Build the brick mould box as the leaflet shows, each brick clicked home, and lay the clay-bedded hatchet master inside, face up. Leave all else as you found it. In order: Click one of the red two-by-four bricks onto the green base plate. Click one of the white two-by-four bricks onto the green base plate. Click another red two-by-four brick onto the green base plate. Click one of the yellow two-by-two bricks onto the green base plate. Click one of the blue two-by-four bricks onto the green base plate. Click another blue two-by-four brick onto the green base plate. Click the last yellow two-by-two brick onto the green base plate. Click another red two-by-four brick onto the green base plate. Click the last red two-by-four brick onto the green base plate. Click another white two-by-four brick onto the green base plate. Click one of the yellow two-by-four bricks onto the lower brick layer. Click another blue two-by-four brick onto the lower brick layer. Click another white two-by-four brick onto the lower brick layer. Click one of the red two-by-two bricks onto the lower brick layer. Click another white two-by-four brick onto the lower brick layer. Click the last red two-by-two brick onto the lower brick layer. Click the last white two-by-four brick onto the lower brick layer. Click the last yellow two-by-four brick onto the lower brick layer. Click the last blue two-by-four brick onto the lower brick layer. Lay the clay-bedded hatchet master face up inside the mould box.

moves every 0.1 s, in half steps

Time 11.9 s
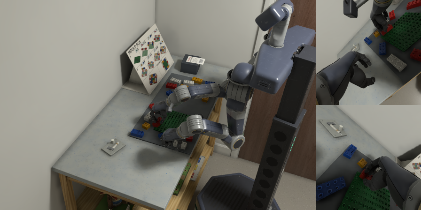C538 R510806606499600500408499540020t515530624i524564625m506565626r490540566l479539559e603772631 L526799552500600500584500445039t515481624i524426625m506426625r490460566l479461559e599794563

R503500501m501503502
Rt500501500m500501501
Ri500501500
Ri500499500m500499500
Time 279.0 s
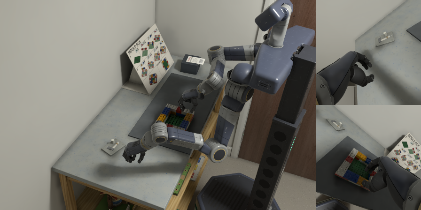C538 R549786611499600499410500544033t515523624i525571626m506571625r490540564l479539559e589743676 L482800532500600499598499479023t515472624i524434625m506434625r490460566l479461559e573786535

R562494593500510500500m500503500r500500502l500500501e546510580 L448498578501462502500t500495499i500503499m500502499r500500499
R562498593502510499500r500500501e554514577 L450498576501462502500t500503500i500499500m500499500r500500501
R561500592502508499500e562510579 L449500575500464500500t500498500i500501500m500501500r500500499
R561502592500508500500e572504579 L449500575500464500500t500503501i500498501m500499501r500500501
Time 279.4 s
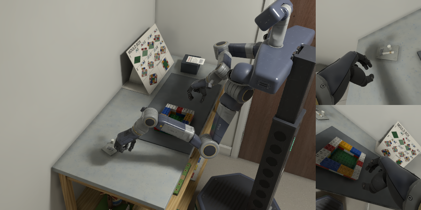C538 R562785631499600500413499550040t515520624i524575626m506574625r490540566l479539559e601746694 L470800549501600500600499507021t515471623i524435625m506434624r490460566l479461559e565784539

R560504590500510500500e581502578 L450500576501462502500
R556508585501508497500e586500568 L450500576501462502500
R544516567501506497500e576498553 L450502574499464503500
R530524542500506500500 L453506567499466503500
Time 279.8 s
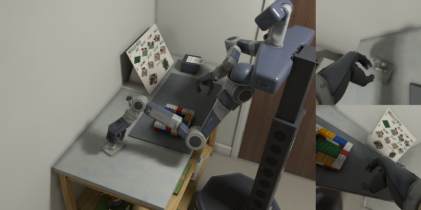C538 R573787649500600499416500555040t515520624i524575626m506574625r490540566l479539560e619746709 L458801566500600500594500535023t515472624i524434626m506434625r490460566l479461559e551778547

R515522519 L465516552500472500500
R505516504 L479522533500480500500
R502510499 L492520513501490502500
R502506499 L499514503
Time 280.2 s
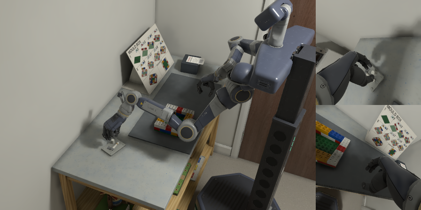C538 R575791652499600499417500556040t515520624i524575626m506574625r490540566l479539560e623747711 L452805574500600500587500549024t515472624i524434626m506434625r490460566l479461559e545774553

L503510498
R503502501 L503506501
hold
L503500501
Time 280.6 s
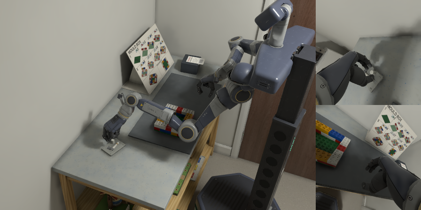C538 R575792652499600499417500556040t515520624i524575626m506574625r490540566l479539560e623747711 L452807574500600500587500549024t515472624i524434626m506434625r490460566l479461559e545774553

hold
hold
L504504499
L504512499
L504518499
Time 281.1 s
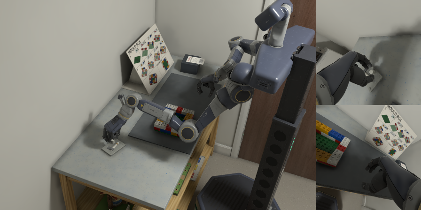C538 R575792652499600499417500556040t515520624i524575626m506574625r490540566l479539560e623747711 L453809574500600500587500549024t515472624i524434626m506434625r490460566l479461559e546775553

L503520501t500496500i500505500m500504500
L503516501t500495500m500505500
L503508501i500506500m500505500
L503502501t500496500i500506500m500505500
